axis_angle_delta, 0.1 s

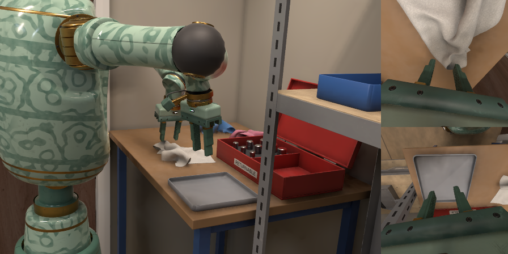R 339 -261 132, 13 2 -99, -20 98 0, 40. L 397 131 49, 0 24 -97, -100 0 0, 40. Base. Camera -108 -1176 449, 40 88 -25, 92 -40 5

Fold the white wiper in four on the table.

right position: 0.3 1.7 -0.3; rotation: 0.00 0.20 -0.98 7.7
left position: 0.2 -0.1 2.3; rotation: 0.01 0.73 -0.69 0.7
base: 0.0 0.0 0.0
